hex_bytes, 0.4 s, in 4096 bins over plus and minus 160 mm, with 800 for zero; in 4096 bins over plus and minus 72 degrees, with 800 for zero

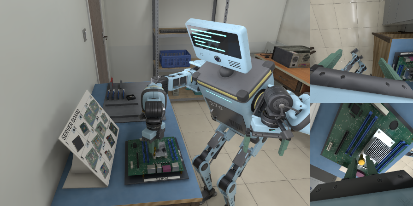R -9 656 766, 0 100 0, 59 0 81, 26. L 387 526 602, 1 100 0, -99 1 17, 110. Base. Camera 751, 0 48 88, 100 1 0

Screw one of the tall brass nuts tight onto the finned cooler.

8008008027FE7FB2AEC29800800800800800800000800800800
